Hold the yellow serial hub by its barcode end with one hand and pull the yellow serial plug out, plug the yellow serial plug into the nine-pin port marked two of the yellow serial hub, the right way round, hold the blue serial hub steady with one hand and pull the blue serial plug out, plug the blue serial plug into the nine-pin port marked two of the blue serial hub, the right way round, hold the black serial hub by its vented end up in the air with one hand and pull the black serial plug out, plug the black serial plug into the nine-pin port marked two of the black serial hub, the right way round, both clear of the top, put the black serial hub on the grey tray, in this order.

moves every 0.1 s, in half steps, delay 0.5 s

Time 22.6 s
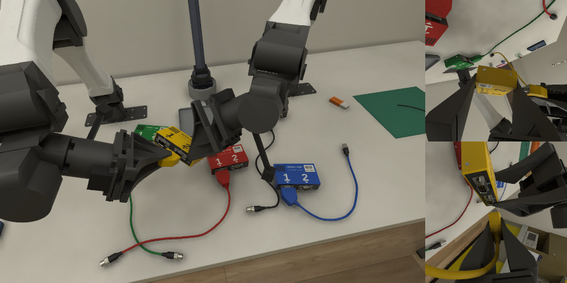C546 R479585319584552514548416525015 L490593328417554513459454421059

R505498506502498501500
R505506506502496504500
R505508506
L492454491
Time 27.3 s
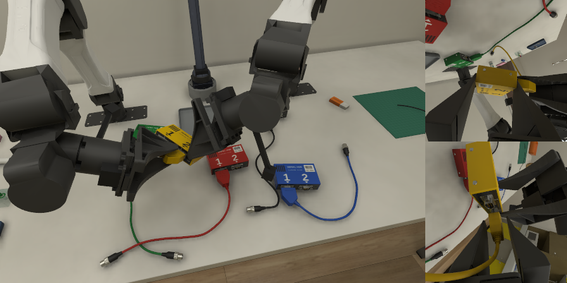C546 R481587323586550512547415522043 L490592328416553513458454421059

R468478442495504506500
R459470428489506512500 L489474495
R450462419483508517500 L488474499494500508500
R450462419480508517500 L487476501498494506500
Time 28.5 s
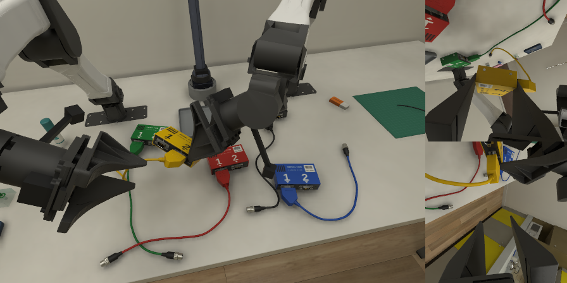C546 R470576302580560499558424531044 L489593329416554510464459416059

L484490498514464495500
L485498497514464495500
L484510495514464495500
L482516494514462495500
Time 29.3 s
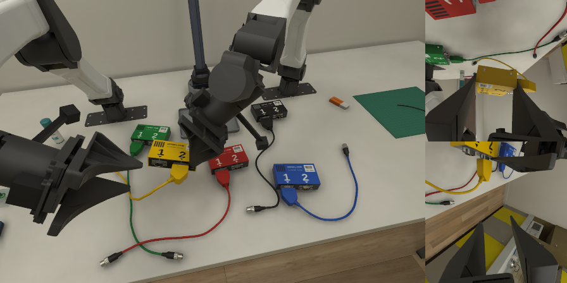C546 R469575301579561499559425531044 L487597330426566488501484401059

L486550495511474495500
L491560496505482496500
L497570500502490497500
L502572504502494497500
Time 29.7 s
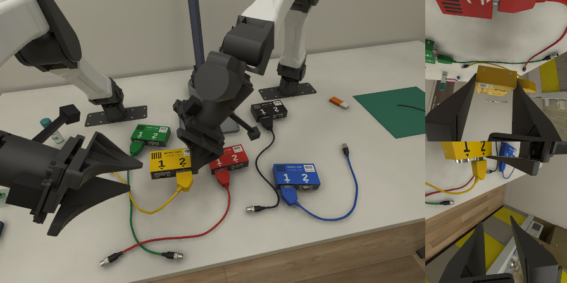C546 R469575301579561499559425531044 L486602330434572480523494403059

L504564505502498497500
L498540503
L494526501500500500510
L494526501
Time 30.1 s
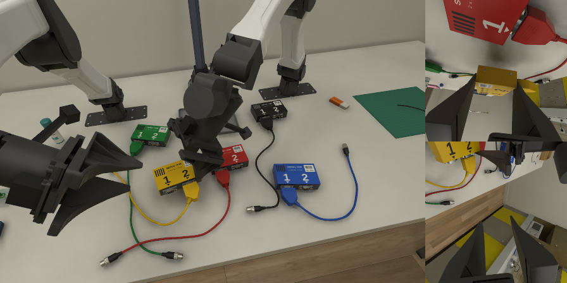C546 R469575301579561499559425531044 L486612331442578477539502408059

L494526501
hold
hold
hold
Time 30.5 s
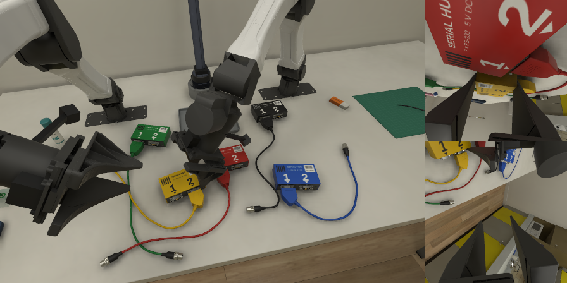C546 R469575301579561499559425531044 L487621332445580478542503409059

hold
L506502505
L515482506
L525458511
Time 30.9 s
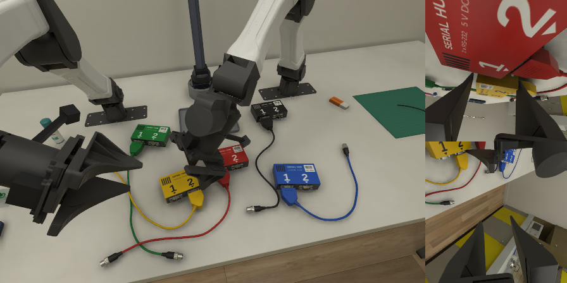C546 R469575301579561499559425531044 L487621332445580478542503409069

R498504496499500502500 L535438513502502501500
R512498504496494499500 L556432509500504503500
R533494512491490496500 L578440505499508504505
R559496521488482493500 L600452502499514504500
R587500534483474490500 L615464502499518504500
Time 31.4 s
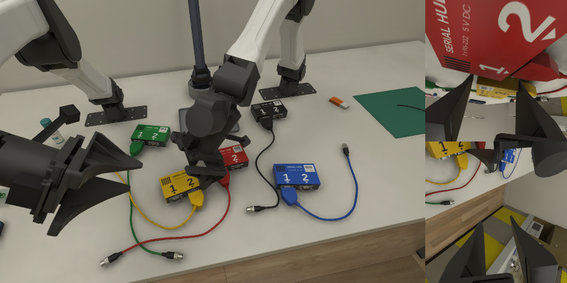C546 R469575301579561499559425531044 L488621332445581478542504409069

R606506545480468490500 L623470501498520506500
R615514550477466488500 L624472499498520509500
R617526551477464488500 L623482498500520507500
R617540551480464490500 L622492500501520508500
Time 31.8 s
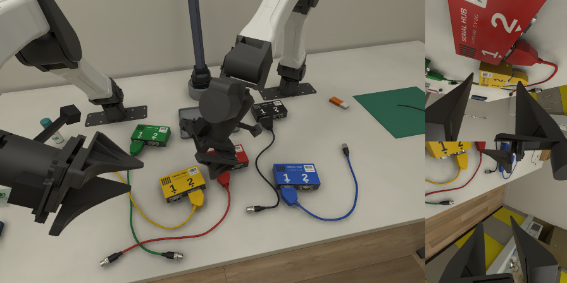C546 R471575302579561499558425533044 L496612334444580479540504408073

R613544548479466492500 L620492499500520507500
R613548546476466492500 L621488494498522509500
R611554542476466492500 L621490490497522508500
R610562539476466495500 L623496491498520509500
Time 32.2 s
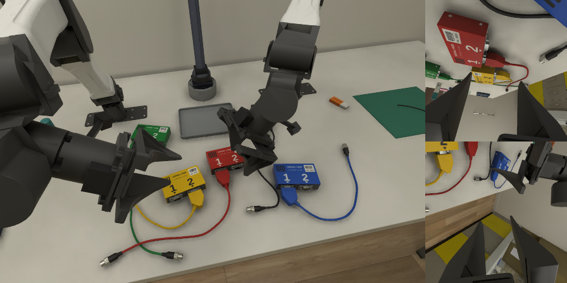C546 R486578308582558507548427548044 L516607332440579484530504405074

R606570538481468496500 L624506494500520507500
R598570535481472496500 L621516494501518506500
R580554526484476495500 L596526494501516506500
R559536518486482495500 L568530495499512504500
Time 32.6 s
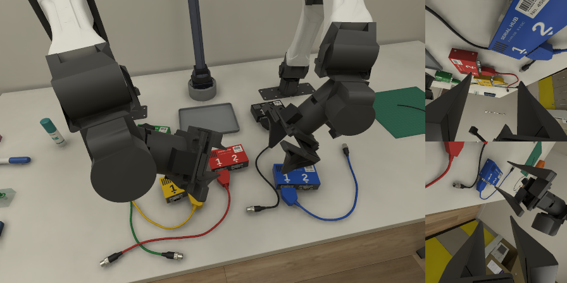C546 R506584315583554516532432566044 L537606333437577492518505402074

R537520510 L531528498498508503500
L504522501
L494518501
L495516504503502502500
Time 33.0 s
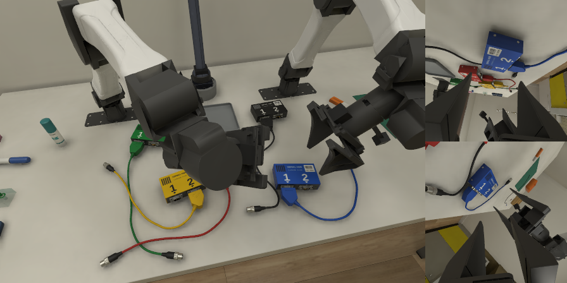C546 R523594323581554525516440578044 L558607332434575500505504400074

hold
hold
R506510495 L490514503
L488524503
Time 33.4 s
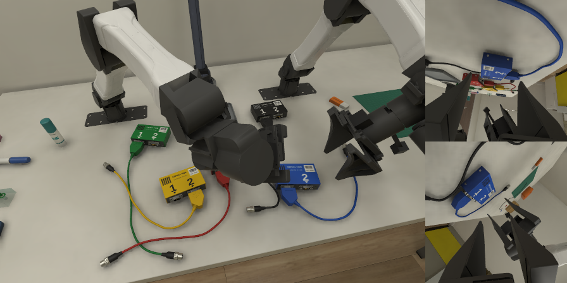C546 R530598326580553528509443582044 L565610331433574502500503400074

L479536505504502501500
L472544504
L466546505504504501500
L465544504
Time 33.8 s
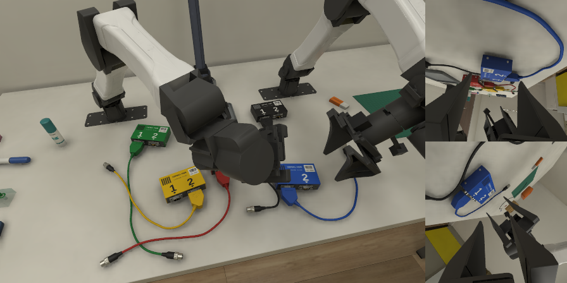C546 R530598326580553528508443582044 L565611331432574503499503400074

L469538505
L475532504
L482524504
L485518504
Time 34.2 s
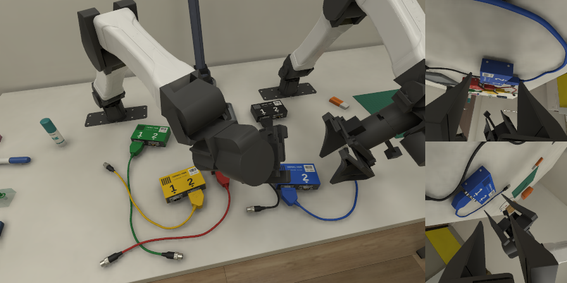C546 R530598326580553529508443582044 L563615331433574503499503400074

hold
hold
hold
L492508504503500502460
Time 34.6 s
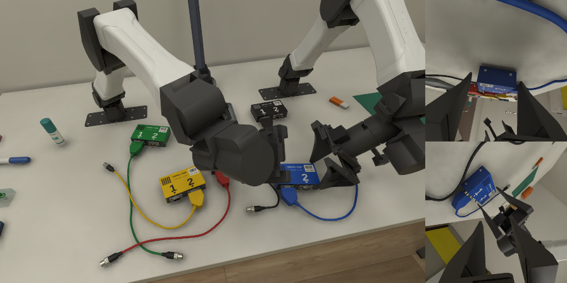C546 R530598326580553529508443582044 L559621331433574505497504400074

L492508504503500502460
L492508504503500502460
L492508504503500502490
L494508505502500504490
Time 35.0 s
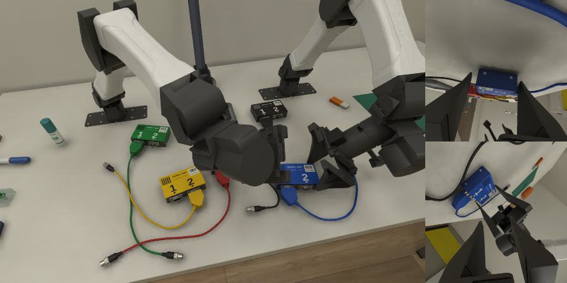C546 R530598326580553529508443582044 L558622331433574505497503400074

L498504503496500502490
L503500502489500502500
L504500505477500501500
L502500507469500502500
L504500508462498502500
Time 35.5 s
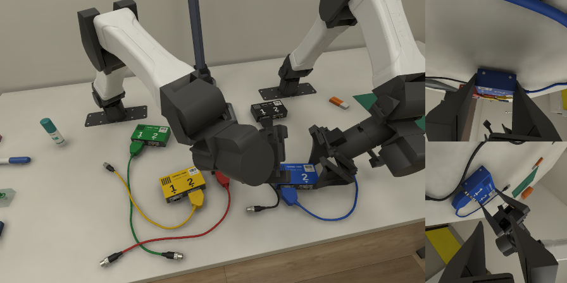C546 R530598326580553529508443582044 L558622331433574504497503400059

L503500510459498502500
L503500512456500502500
L503498512454500501500
L504500515454500501500
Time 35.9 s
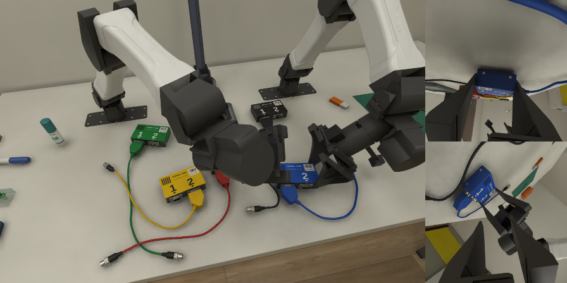C546 R530598326580553529508443582044 L559621331433574498498495400059

L503502517457500501500
R504508495 L503502517457498501500
R504508498 L501504518457498501500
R510504503497502500500 L503506520459498502500
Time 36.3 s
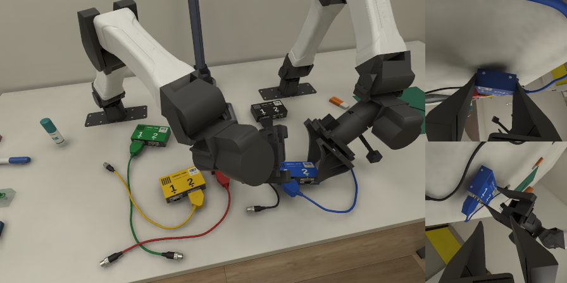C546 R530598326580553529508443582044 L559620332432570479499470405059

R515504506498504499500 L502508521460498503500
R522520514500504500500 L501516523463498503500
R526534519500504503500 L499522524468498504500
R525528516 L499524524479498505500
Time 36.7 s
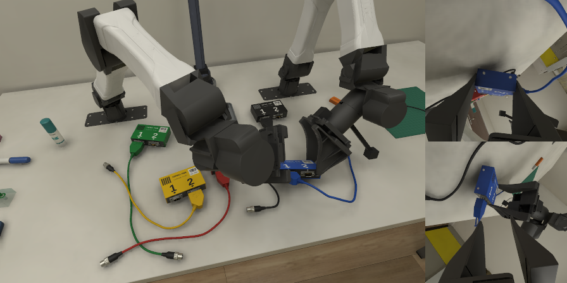C546 R530598326580553529508443582044 L559619334432561461499445416059

R521520508500502500500 L501526526492496504500
R512514504
L500528520509496504500
hold
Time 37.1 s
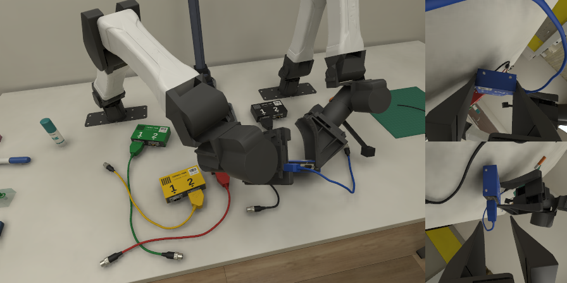C546 R533601327580553527510443582044 L559618335431547445500424434059

hold
R508512503500500503500
R515510503
R525514506
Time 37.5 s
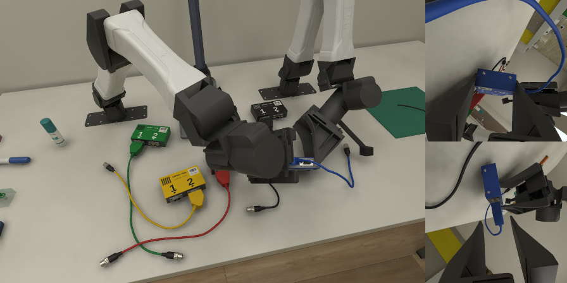C546 R536602328581552526510444582044 L559618336431540440500417445059

R533518509
R533522512
R532526511
R527522507
R519520504
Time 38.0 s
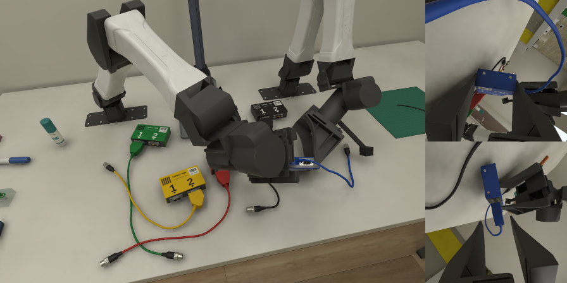C546 R536602329581553526510444582044 L559618336431540440500416445059

R513516502
hold
hold
R506512499502502501460
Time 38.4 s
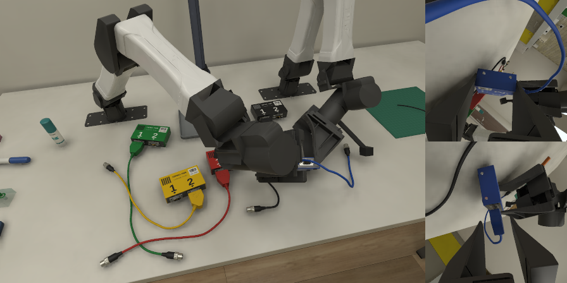C546 R541605331580553527510443582044 L559618336431540440500416445059

R506512499502502501460
R504514501500500503463
R504514501500500503500
hold
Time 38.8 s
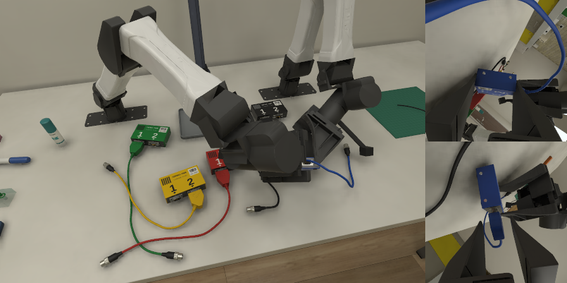C546 R543606331581553526510444582044 L559618336431540440500416445059

hold
R511476478490502490500 L498556543531494505500
R516438455479504477500 L495586568546494504500
R524404441471504469500 L491612597564492505500
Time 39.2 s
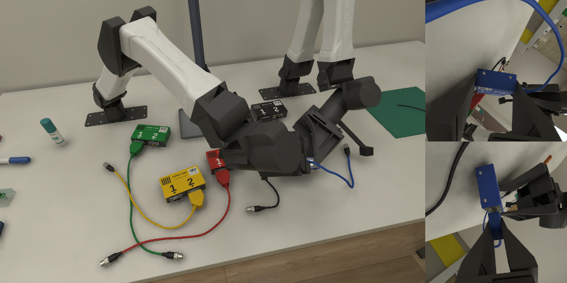C546 R543606331581553526510444582015 L559618336431540440500416445059

R528372424462506457500 L487638627581490505500
R530336408453506448500 L484658657595488505500
R532300395443508439500 L481678692611488504500
R532262382433508429500 L476696725626486503500
R532228372425510420500 L472710758641486504500
R529202365418510415500 L469718785651486504500
R527190366415510413500 L465716802658486504500
R513270418439506441500 L469708780648486504500
R507418490480498480500 L476696743632486505500
